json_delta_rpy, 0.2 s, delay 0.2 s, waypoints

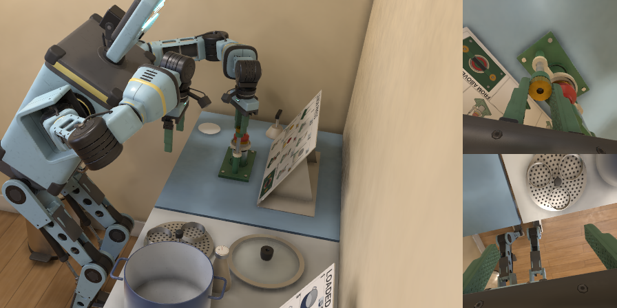R 385 -226 328, 0 0 -100, 0 -100 0, 110. L 526 123 197, -1 -1 -100, -65 76 0, 27. Base. Camera 713 -1543 1132, -11 84 -53, 98 18 9

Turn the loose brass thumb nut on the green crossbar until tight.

{"right": {"position": {"x": -0.6, "y": -0.7, "z": 1.2}}, "left": {"position": {"x": -1.9, "y": 0.4, "z": 0.0}, "rotation": {"roll": 0.2, "pitch": -0.4, "yaw": -30.0}, "grip": 0.14}, "base": {"forward": 0.0, "left": -0.3, "turn_left": 0.0}}
